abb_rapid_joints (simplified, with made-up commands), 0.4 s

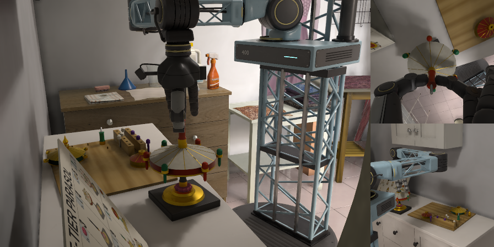R joints 30 90 91 102 -89 91 -156, 695 217 1005, 0 1 -100, -66 -75 0, 12, tips 0 -20 157, 30 122 159, 0 15 159, -30 120 162. Torso joints 630. Base. Camera 1204 899 1283, -58 -76 -30, -79 61 -2
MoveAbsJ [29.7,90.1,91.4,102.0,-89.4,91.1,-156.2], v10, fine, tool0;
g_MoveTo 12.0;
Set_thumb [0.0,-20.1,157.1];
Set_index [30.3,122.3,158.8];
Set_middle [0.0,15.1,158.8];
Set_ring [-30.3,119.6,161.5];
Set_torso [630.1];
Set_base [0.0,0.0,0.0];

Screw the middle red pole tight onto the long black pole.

MoveAbsJ [29.6,90.2,91.4,102.1,-89.8,91.1,-120.6], v10, fine, tool0;
g_MoveTo 0.0;
Set_thumb [0.0,-13.3,154.6];
Set_index [30.3,109.5,168.7];
Set_middle [0.0,4.6,153.6];
Set_ring [-30.3,109.2,169.4];
Set_torso [629.0];
Set_base [0.1,0.0,0.0];
